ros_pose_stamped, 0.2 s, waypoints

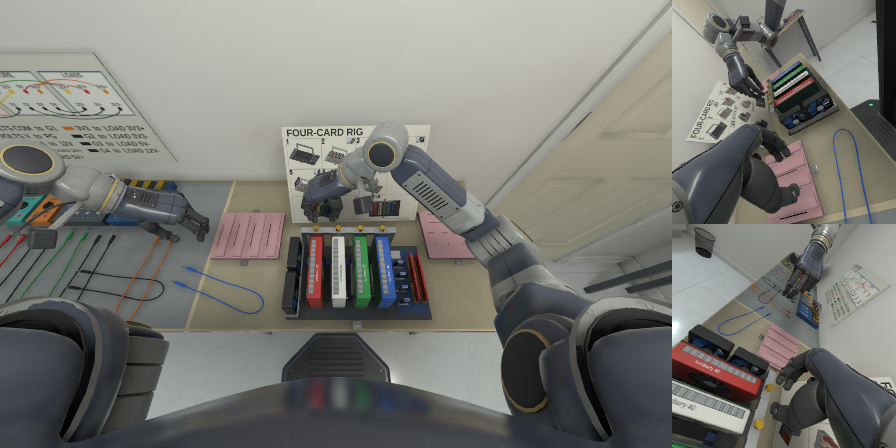R 413 31 194, 0 0 -100, 13 99 0, 24, tips 15 27 125, 24 67 126, 7 66 126, -10 40 66, -21 39 60. L 351 333 208, 0 0 -100, -18 98 0, 39, tips 15 -20 124, 23 -73 125, 7 -74 125, -10 -40 66, -21 -39 59. Base. Head 0 57. Camera 103 2 646, 54 0 -84, 0 -100 0
right_pose: {position: {x: 0.4132, y: 0.0310, z: 0.1939}, orientation: {x: -0.066, y: -0.998, z: 0.002, w: 0.002}}
right_gripper: {position: 0.0242}
right_thumb: {thumb_x: 0.0149, thumb_y: 0.0271, thumb_z: 0.1248}
right_index: {index_x: 0.0237, index_y: 0.0667, index_z: 0.1256}
right_middle: {middle_x: 0.0066, middle_y: 0.0659, middle_z: 0.1256}
right_ring: {ring_x: -0.0098, ring_y: 0.0402, ring_z: 0.0657}
right_little: {little_x: -0.0215, little_y: 0.0389, little_z: 0.0596}
left_pose: {position: {x: 0.3506, y: 0.3335, z: 0.2082}, orientation: {x: -0.088, y: 0.996, z: 0.000, w: 0.001}}
left_gripper: {position: 0.0389}
left_thumb: {thumb_x: 0.0149, thumb_y: -0.0196, thumb_z: 0.1242}
left_index: {index_x: 0.0233, index_y: -0.0734, index_z: 0.1255}
left_middle: {middle_x: 0.0066, middle_y: -0.0737, middle_z: 0.1249}
left_ring: {ring_x: -0.0099, ring_y: -0.0398, ring_z: 0.0661}
left_little: {little_x: -0.0213, little_y: -0.0386, little_z: 0.0595}
base: {forward: 0.0000, left: 0.0000, turn_left: 0.000}
head: {pan: -0.001, tilt: 0.999}

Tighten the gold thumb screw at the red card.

right_pose: {position: {x: 0.4131, y: 0.0361, z: 0.1954}, orientation: {x: 0.012, y: -1.000, z: 0.000, w: 0.002}}
right_gripper: {position: 0.0240}
right_thumb: {thumb_x: 0.0147, thumb_y: 0.0275, thumb_z: 0.1244}
right_index: {index_x: 0.0243, index_y: 0.0672, index_z: 0.1256}
right_middle: {middle_x: 0.0066, middle_y: 0.0658, middle_z: 0.1256}
right_ring: {ring_x: -0.0099, ring_y: 0.0402, ring_z: 0.0658}
right_little: {little_x: -0.0210, little_y: 0.0389, little_z: 0.0590}
left_pose: {position: {x: 0.3506, y: 0.3334, z: 0.2082}, orientation: {x: -0.088, y: 0.996, z: 0.000, w: 0.001}}
left_gripper: {position: 0.0386}
left_thumb: {thumb_x: 0.0148, thumb_y: -0.0198, thumb_z: 0.1241}
left_middle: {middle_x: 0.0066, middle_y: -0.0735, middle_z: 0.1249}
left_ring: {ring_x: -0.0099, ring_y: -0.0397, ring_z: 0.0662}
left_little: {little_x: -0.0205, little_y: -0.0392, little_z: 0.0598}
base: {forward: -0.0001, left: -0.0001, turn_left: 0.000}
head: {pan: -0.003, tilt: 0.998}
